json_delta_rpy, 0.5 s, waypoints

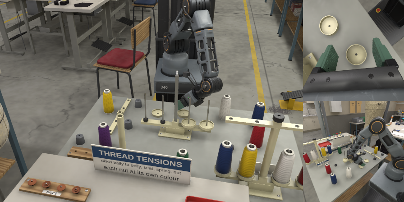R 358 55 848, -37 -60 -71, -84 54 -1, 76. Camera 1496 58 1566, -84 -11 -53, -12 99 -2

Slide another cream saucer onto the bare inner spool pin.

{"arm": {"position": {"x": 2.2, "y": 1.8, "z": -42.7}, "rotation": {"roll": -0.2, "pitch": 0.3, "yaw": -3.7}}}
